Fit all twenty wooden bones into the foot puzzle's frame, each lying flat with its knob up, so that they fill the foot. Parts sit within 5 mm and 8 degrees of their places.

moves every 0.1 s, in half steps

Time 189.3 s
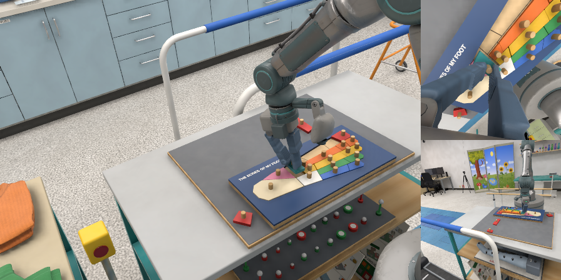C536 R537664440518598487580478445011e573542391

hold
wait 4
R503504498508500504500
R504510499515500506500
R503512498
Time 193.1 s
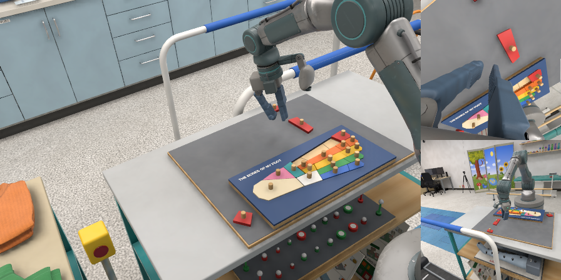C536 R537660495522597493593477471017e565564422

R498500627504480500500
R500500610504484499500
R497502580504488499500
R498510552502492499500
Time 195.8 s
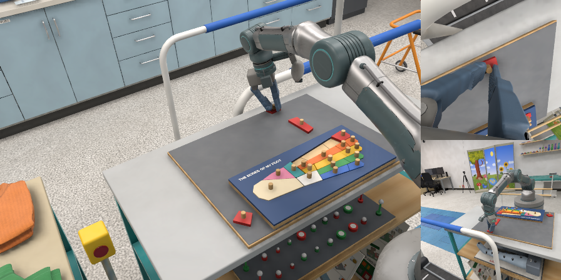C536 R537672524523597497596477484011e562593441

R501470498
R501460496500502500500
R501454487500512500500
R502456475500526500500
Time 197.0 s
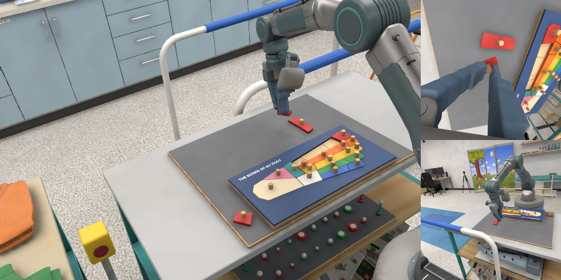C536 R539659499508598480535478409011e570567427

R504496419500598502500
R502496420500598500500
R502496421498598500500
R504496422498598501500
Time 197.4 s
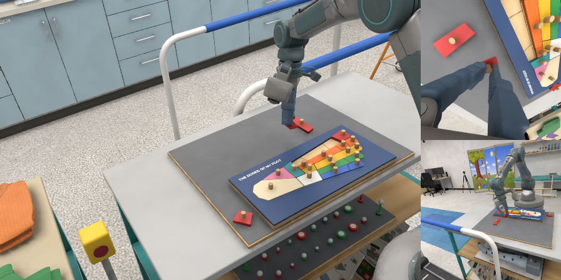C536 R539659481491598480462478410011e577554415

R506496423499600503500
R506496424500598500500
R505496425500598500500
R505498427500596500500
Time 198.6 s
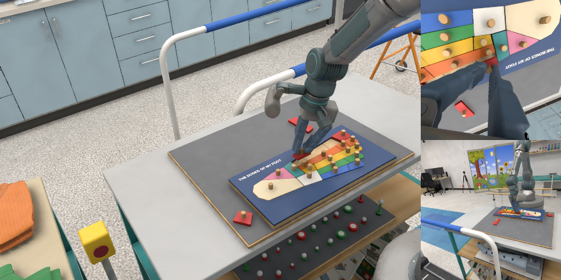C536 R541664454477597502403477508011e586538389

hold
R500498498
hold
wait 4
R502506498500500498500
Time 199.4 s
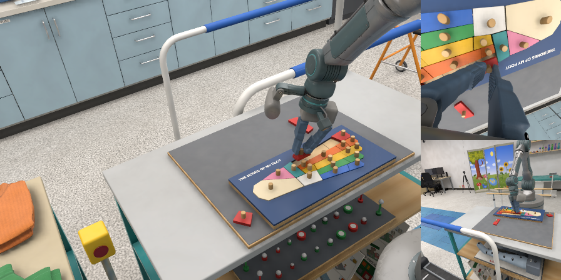C536 R541664454477597502403477507011e586538389

R502514498
R502518498500498498500
R500514498
R500510498
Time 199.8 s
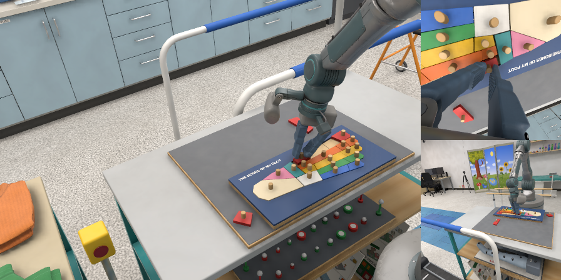C536 R541668454479598502403478507011e585539391

R500508498
R499506496
R495504495
hold
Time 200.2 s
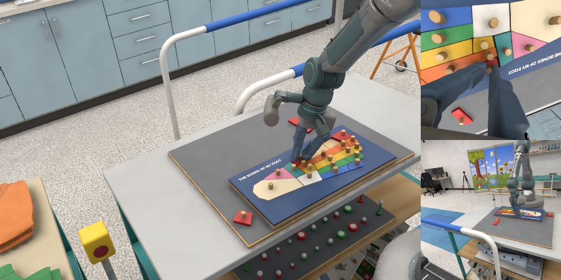C536 R541669454479598502403478507011e584539392

R497500496
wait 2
R500498498500502498506
R497498496
R497496496
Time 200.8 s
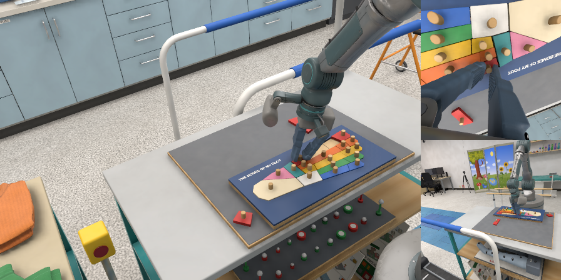C536 R540669454479598502402479507012e583539392

R498490498
R498474500
R498462502500498502500
R502460512500488502500
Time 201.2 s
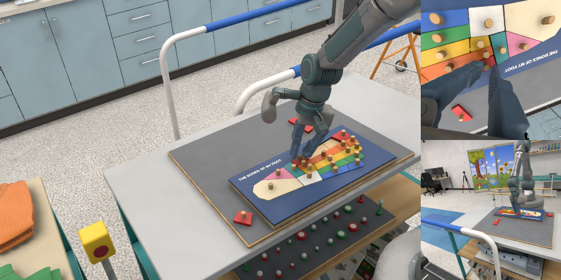C536 R540665454479598502402479507017e584538390

R506466527500474500500
R508478553500452500500
R512490575498430502500
R516496595498412502500
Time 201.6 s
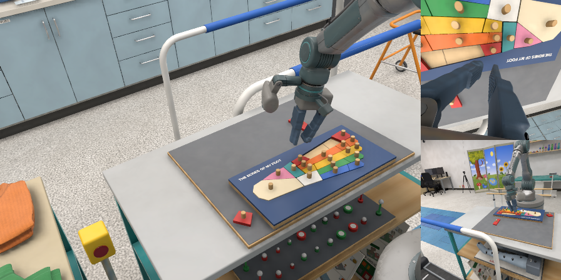C536 R541660463479598496405479477017e584541396

R520498607500402502500
R521498613499398502500
R522498613499398502500
R520498599500410500500
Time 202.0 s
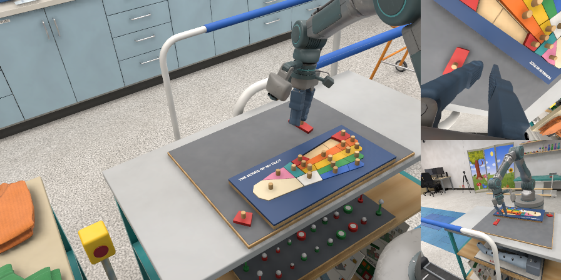C536 R545660486486597482442477422017e581554417

R517500581501426502500
R510506553500450500500
R506514532500470500500
R502514512502486499500
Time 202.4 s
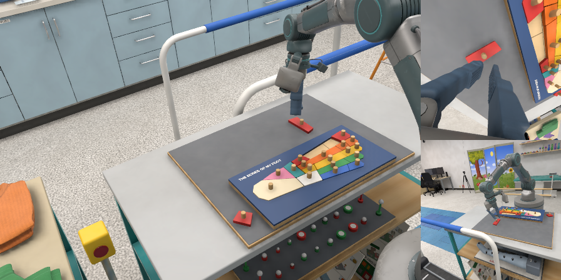C536 R548662498494597477476476406017e578565429

R501506504
R499500498
hold
hold
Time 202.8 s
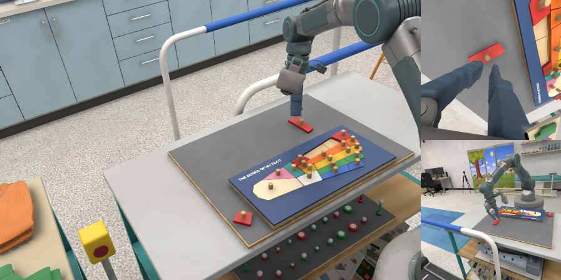C536 R548663499494597478478477405017e578566429

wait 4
R499496496
hold
hold
hold
R509508495
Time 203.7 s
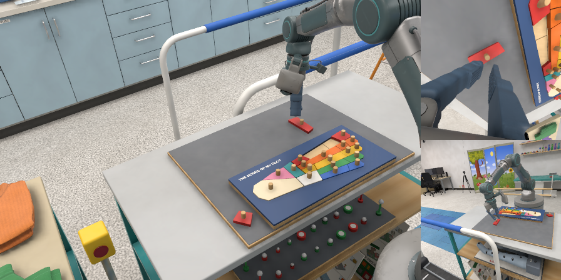C536 R548663499494597478478477405017e578565429

R517520493
R517528493
R509528495
R503524497
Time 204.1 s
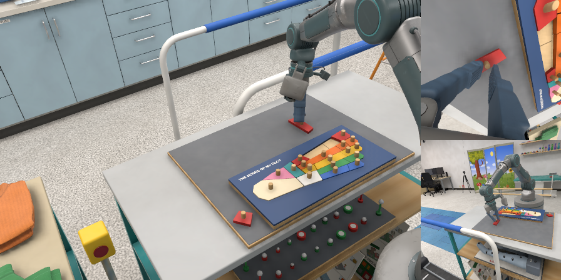C536 R551669498494597478478477405017e579566430

R501520497
R501514497
R501508497500500500493
hold
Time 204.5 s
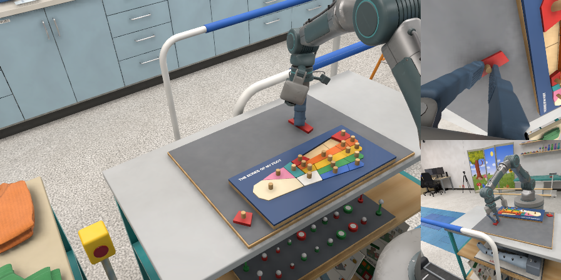C536 R551672498494597478478477405012e579567431

hold
R499498496500500500497
hold
hold
R499496498
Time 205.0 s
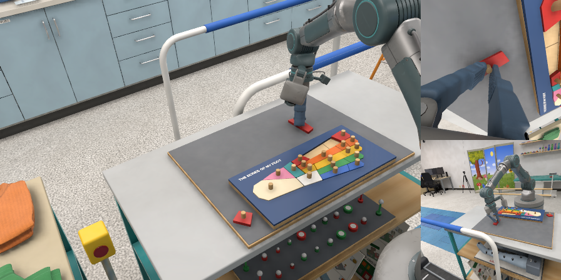C536 R551672498494597478478477405011e579567431

R499492498
R499484498
R499472498
R499460496500502500500
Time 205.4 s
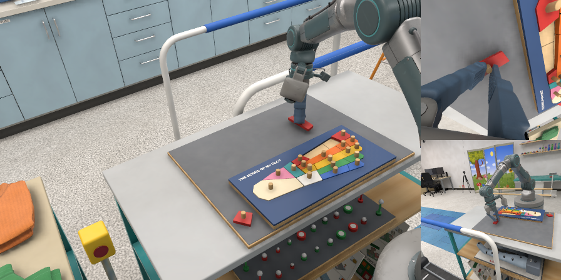C536 R551668498494597478478477405011e579566430

R501454489500510500500
R502454480500522500500
R505462465499540498500
R505470451502558499500
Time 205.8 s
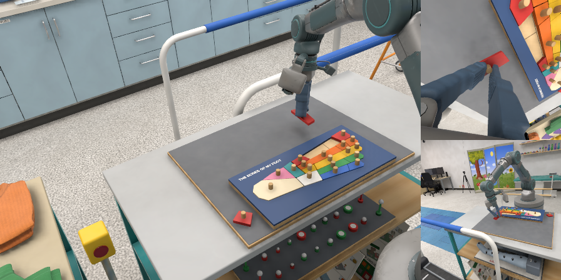C536 R551661494490597479460477412011e581561425

R505482437502574499500
R508490429500582500500
R508496428500586500500
R509498430500588500500
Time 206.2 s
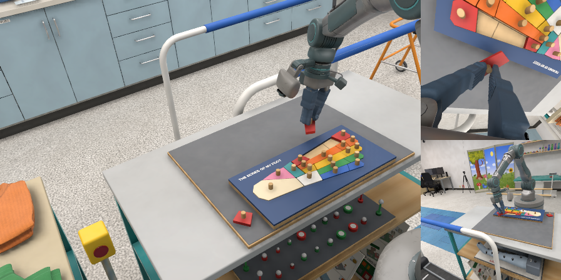C536 R553659480481597488418477447011e586549411

R510498430500588500500
R511498431500586500500
R511496439500576500500
R508498449500562500500
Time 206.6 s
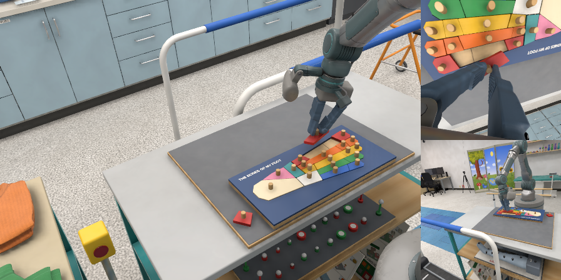C536 R555660468477597501403477500011e590540396

R506504466500542500500
R503510477500526500500
R502514489
R501516496
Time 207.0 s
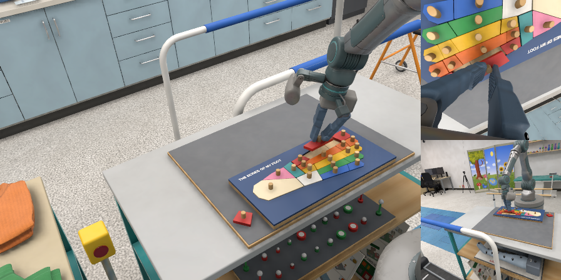C536 R555662464477597505404477516011e591538391

R501514498
R500508498
R500502498
hold
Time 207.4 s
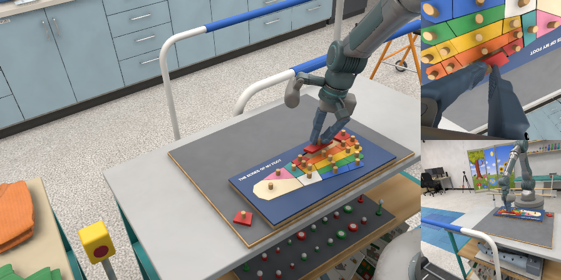C536 R555664464477597504404477516011e590539393

hold
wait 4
R501504496500502500500
R501510496500502502500
R499516496
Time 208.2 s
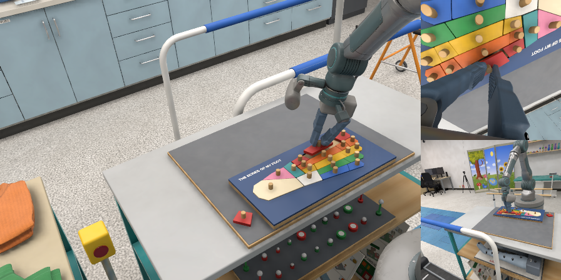C536 R555665464477597504404476516011e590539393

R500514498
R500512498
R500508498
R495506495
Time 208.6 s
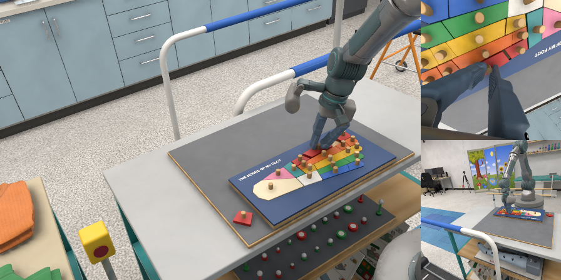C536 R555668464476597505404476516011e590540395

R490502492
R490500492
R495500495
hold
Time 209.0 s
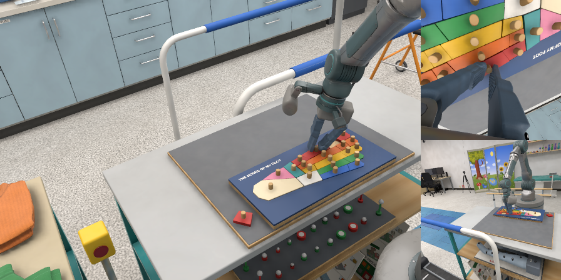C536 R553669463476597505404476516011e589540395

R500498498
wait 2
R500498498500500500506
hold
R498494499
R498488499
R498474500
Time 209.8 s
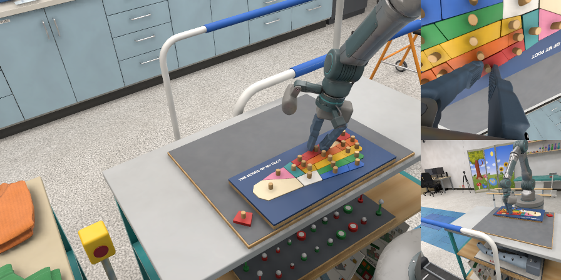C536 R553668463476597504404476516017e589540395

R497464497500498502500
R488460486500488500500
R475466473500474500500
R454478451500452500500
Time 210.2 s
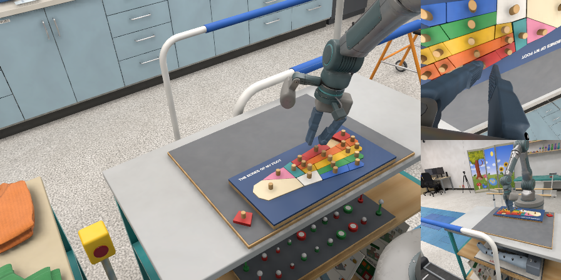C536 R551661461476597503403476508017e589538390

R436490429500432500500
R420496411500416500500
R410498400500404500500
R407498394498398500500
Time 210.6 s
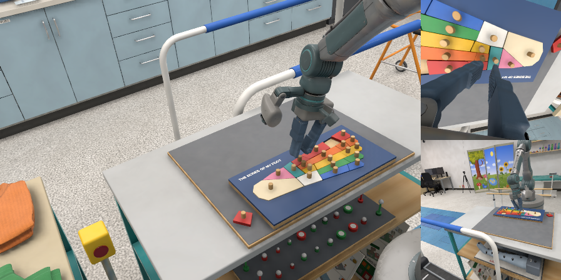C536 R536661445479597491413477457017e585537387

R407498395497396501500
R409498397497398501500
R411498396499398501500
R410498397498398501500
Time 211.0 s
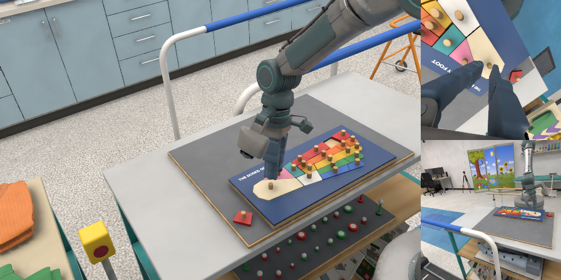C536 R520661427489598481454478414017e575539384

R413498403498398501500
R424500414498410501500
R437500429498428500500
R458506450498450502500
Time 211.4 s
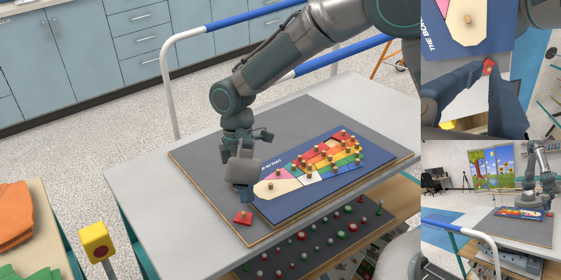C536 R503661408504598478516478404017e563542380

R474514472498470502500
R491514487498486501500
hold
R502500499
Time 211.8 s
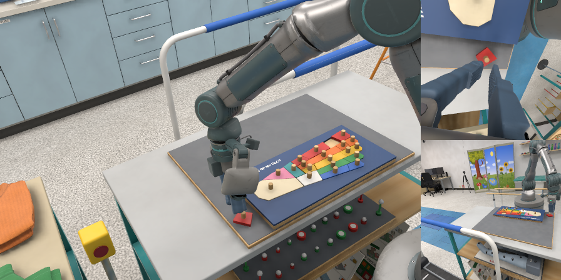C536 R498663403508597479535477409017e559544380

hold
hold
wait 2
R506498502
hold
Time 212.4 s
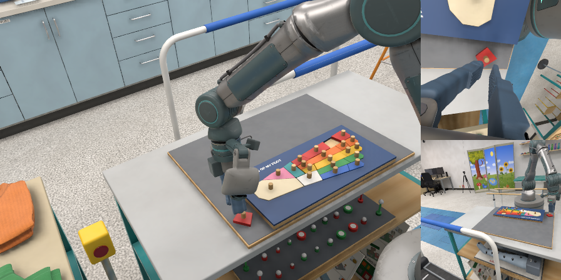C536 R498663403508597478535477409017e559544380

hold
hold
R511508503
R519518506
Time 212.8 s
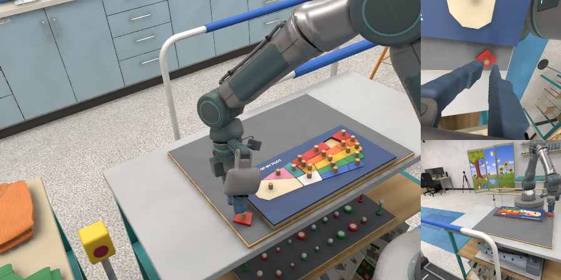C536 R500665404508597478534477409017e559544380

R521528506500498500500
R514528502
R506526500
R503520499
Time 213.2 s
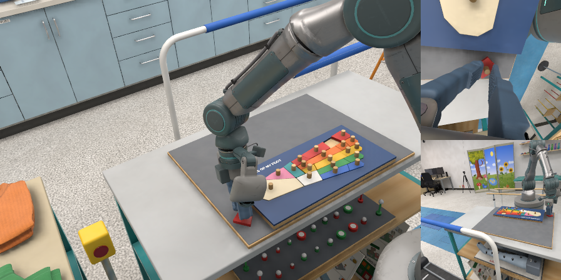C536 R501670405508597478535477409017e558545382

R503512499
R503506499500500500493
hold
hold
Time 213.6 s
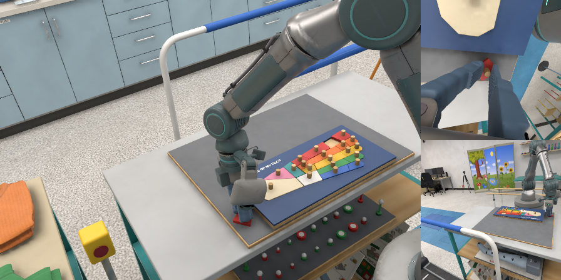C536 R501672404508597478535477409017e556546383

hold
hold
R503492499
R502484501
